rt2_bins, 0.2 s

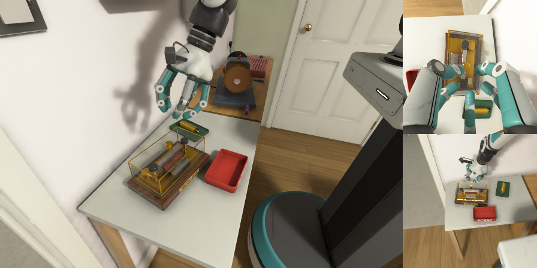R 613 223 220, 30 28 -91, 44 -89 -13, 41, tips 0 -29 147, 27 -9 147, 17 23 147, -17 23 147, -27 -9 147. Camera 446 606 443, 20 -78 -59, -96 -27 2

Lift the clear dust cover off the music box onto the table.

0 131 131 103 128 128 128 212 128 133 126 121 130 124 123 122 124 132 122 125 135 130 124
